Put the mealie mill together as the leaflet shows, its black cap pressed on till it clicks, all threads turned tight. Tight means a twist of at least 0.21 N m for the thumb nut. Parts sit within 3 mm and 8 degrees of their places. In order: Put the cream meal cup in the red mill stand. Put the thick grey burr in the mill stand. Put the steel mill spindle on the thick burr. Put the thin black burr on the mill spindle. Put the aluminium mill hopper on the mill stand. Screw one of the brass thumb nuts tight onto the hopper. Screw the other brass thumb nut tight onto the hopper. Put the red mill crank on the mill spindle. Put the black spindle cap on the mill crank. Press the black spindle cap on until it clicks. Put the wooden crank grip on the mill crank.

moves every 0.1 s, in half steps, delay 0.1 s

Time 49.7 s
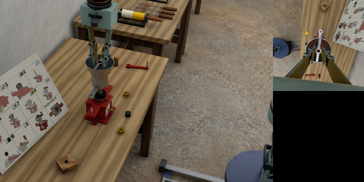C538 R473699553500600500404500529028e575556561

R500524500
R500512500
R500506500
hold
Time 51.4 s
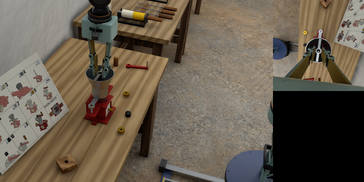C538 R473711553500600500404500529028e571561561

R500508500
R500510500
R500510500
R501508498
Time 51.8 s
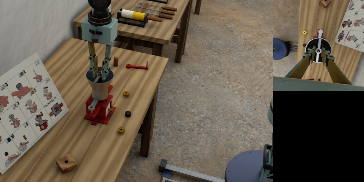C538 R473714553500600500404500529028e570562561

R501508498
R500508500497500501500
R500508500
R500508500497500501500
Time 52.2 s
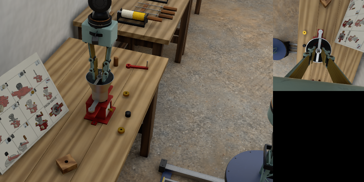C538 R473716553500600499404500529028e569563561

R501510498497500501500
R500510500
R500508500
R500506500
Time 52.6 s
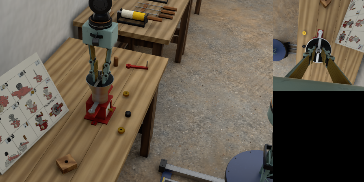C538 R473718553499600498404500529028e569564561

hold
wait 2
R498502499500500500512
hold
hold
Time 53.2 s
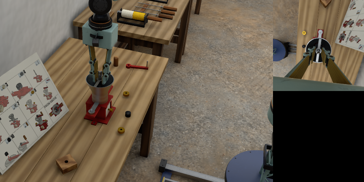C538 R473719553499600498404500529028e568565562

hold
hold
hold
R502486501500500500503
